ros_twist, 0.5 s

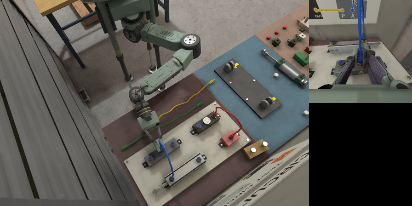R 903 -100 102, 96 8 -27, 9 -100 1, 10. Base. Camera 1121 -121 960, -44 7 -90, 33 94 -9

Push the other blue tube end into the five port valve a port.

twist: {linear: {x: 0.001, y: -0.001, z: -0.012}, angular: {x: 0.00, y: 0.00, z: 0.00}}
gripper: {position: 0.000}
cmd_vel: {linear: {x: 0.000, y: 0.000}, angular: {z: 0.000}}
